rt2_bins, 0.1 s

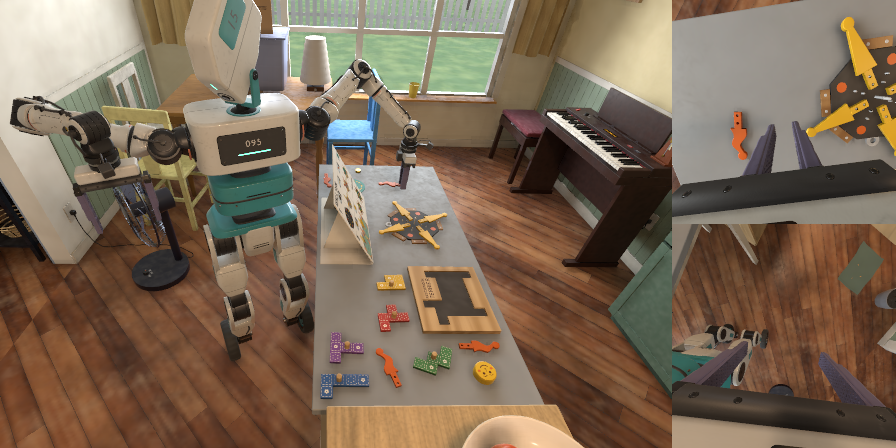R 240 -370 320, 0 0 -100, 0 -100 0, 128. L 50 663 73, 1 0 -100, 92 -40 0, 30. Base. Camera 1130 -217 917, -70 36 -62, 43 90 3

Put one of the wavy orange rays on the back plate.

0 128 128 128 128 128 128 0 110 138 126 128 128 118 196 128 128 128
